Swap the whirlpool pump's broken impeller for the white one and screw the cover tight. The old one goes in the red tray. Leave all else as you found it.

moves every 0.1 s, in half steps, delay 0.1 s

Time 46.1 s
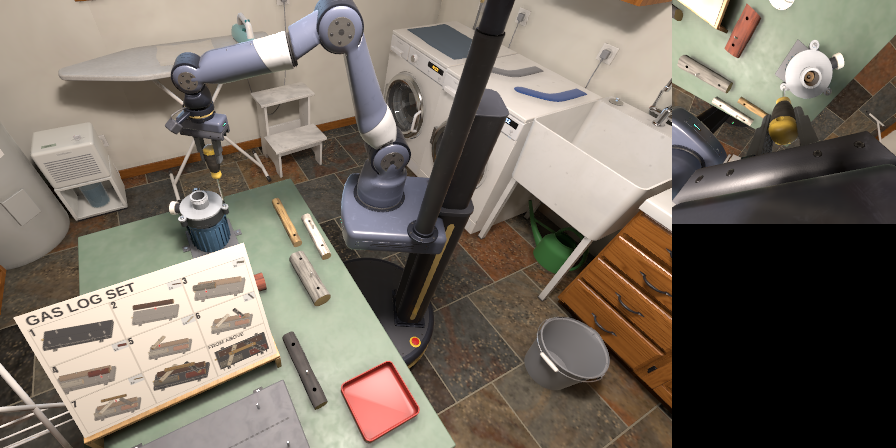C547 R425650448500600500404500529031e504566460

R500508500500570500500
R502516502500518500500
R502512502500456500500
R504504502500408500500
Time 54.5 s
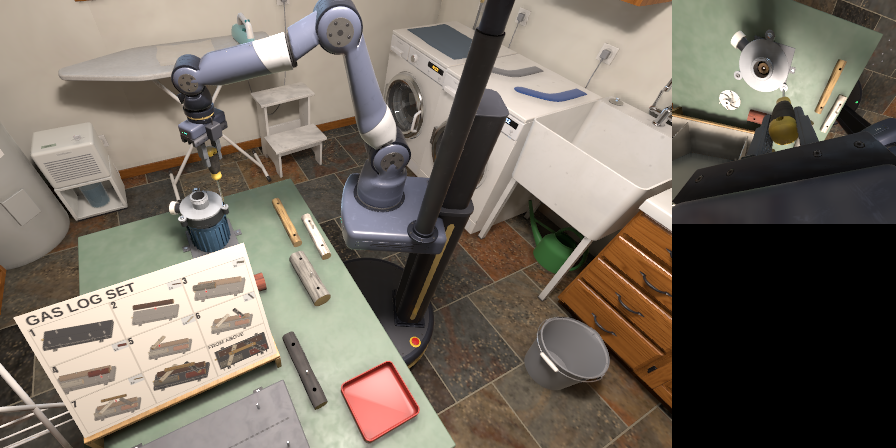C547 R424651448501600500551500586031e504567460

R502492502500592500500
R502498502500614500500
R502500502500618500500
R504498502500618498500
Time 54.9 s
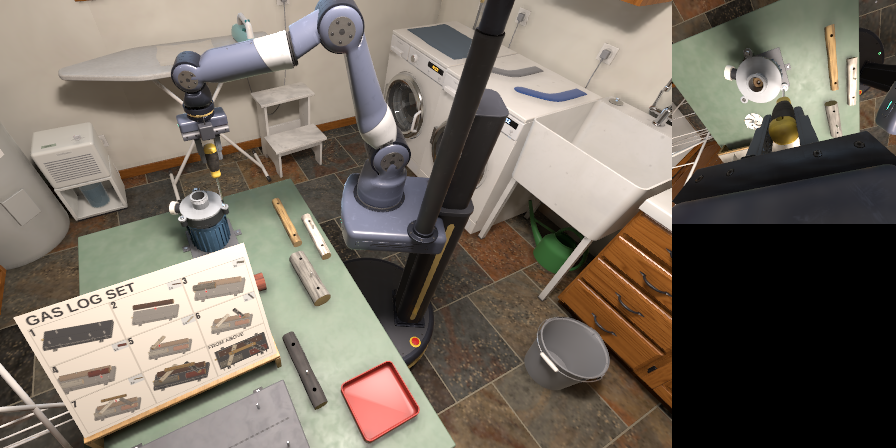C547 R425649448500600500594500535031e504566460

R504498502500620498500
R502498502500620500500
R502498502500620500500
R502498500500620500500
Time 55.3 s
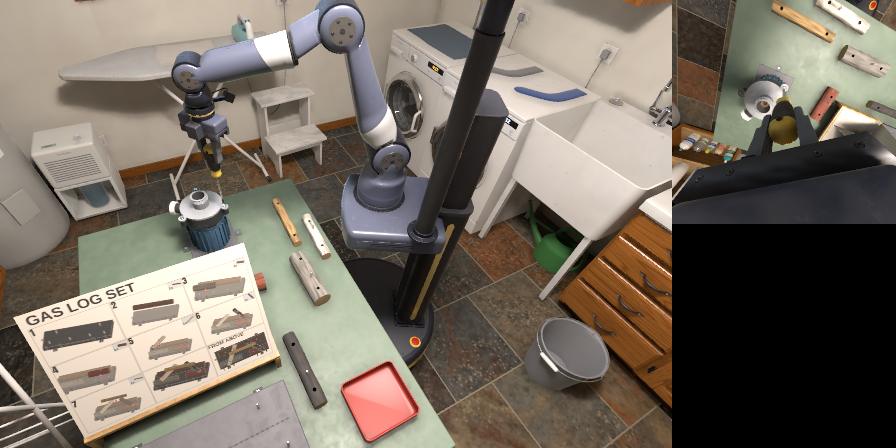C547 R425649448500600500586500449031e505566460

R502500500500620500500
R502500500498620500500
R502498502498618500500
R502498502500620498500
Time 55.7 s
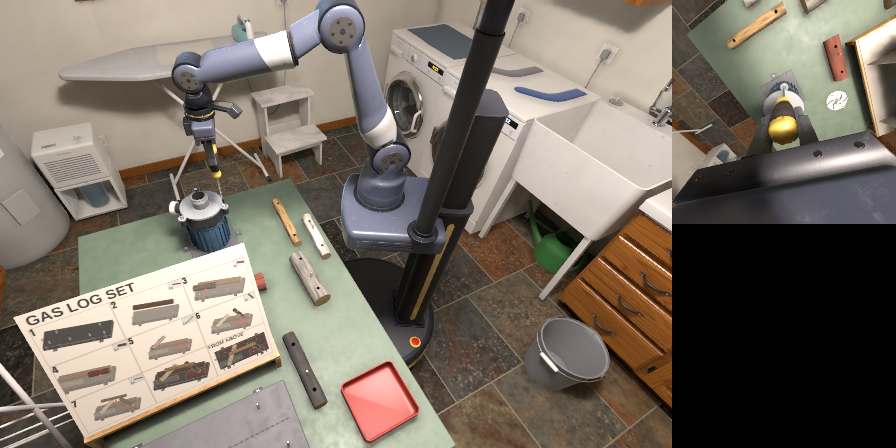C547 R425650448500600500514500401031e505566460

R502498500500618498500
R502498500500618500500
R502498500500618500500
R500498502500620500500
